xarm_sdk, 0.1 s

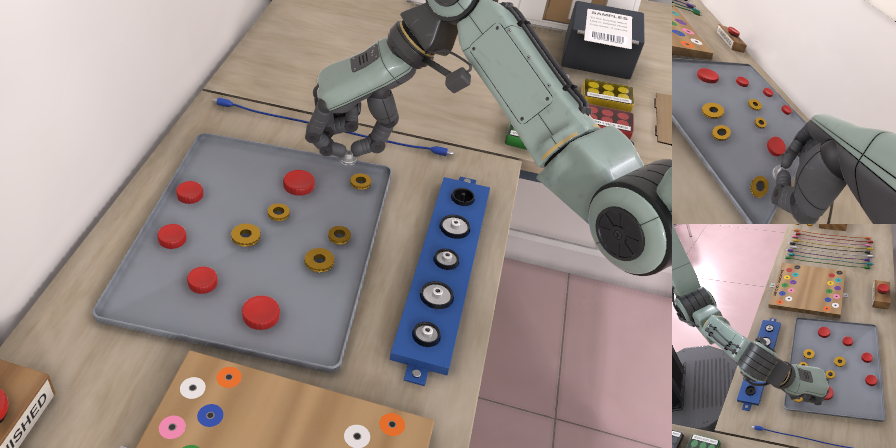R 465 -445 45, 1 -1 -100, 100 0 1, 0, tips 22 42 129, 25 67 131, 8 53 76, -13 51 68. Camera 563 356 681, -8 -72 -69, -100 6 5
arm.set_servo_cartesian([464.8, -445.2, 44.8, 179.5, 0.4, 89.7])
arm.set_gripper_position(0)
arm.move_thumb(22.2, 42.3, 128.9)
arm.move_index(24.6, 66.6, 130.9)
arm.move_middle(8.1, 53.2, 76.4)
arm.move_ring(-13.4, 50.6, 67.7)

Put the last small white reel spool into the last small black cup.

arm.set_servo_cartesian([417.1, -429.6, 43.7, 180.0, -0.1, 89.9])
arm.move_thumb(23.0, 48.5, 125.8)
arm.move_index(26.1, 61.0, 127.8)
arm.move_middle(8.1, 52.7, 76.7)
arm.move_ring(-13.4, 50.7, 67.5)
